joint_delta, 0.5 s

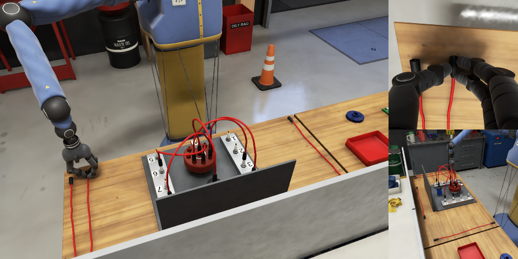R joints 95 69 -124 91 -60 1 21, 659 -658 24, 0 0 -100, -1 100 0, 6, tips 0 -14 175, 15 15 177, -15 14 177. Torso joints 839. Base. Camera 1593 -407 1003, -72 20 -67, 30 95 -4

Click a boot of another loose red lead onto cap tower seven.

R469592545598478442495494t500515493i500489496m500488495 B500500501
